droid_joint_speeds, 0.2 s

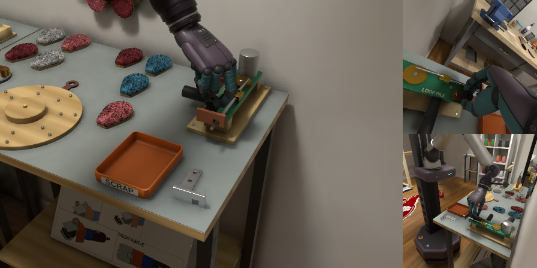R joints -8 51 -6 83 -40 56 119, 600 -79 80, 0 0 -100, 1 -100 0, 18, tips 16 30 124, 24 62 125, 7 64 125, -10 40 60, -21 40 55. Torso joints 714. Base. Camera 24 -483 519, 64 48 -60, 62 -79 4

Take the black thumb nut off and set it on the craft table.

[0.09, -0.36, -0.13, 0.76, -1.00, -1.52, -0.78, 0.97, 0.000, 0.000, 0.000, 0.000, 0.000, 0.000, 0.000, 0.000, 0.000, 0.000, 0.000, 0.000, 0.000, 0.003, -0.006, 0.000, 0.000, 0.000, 0.00]
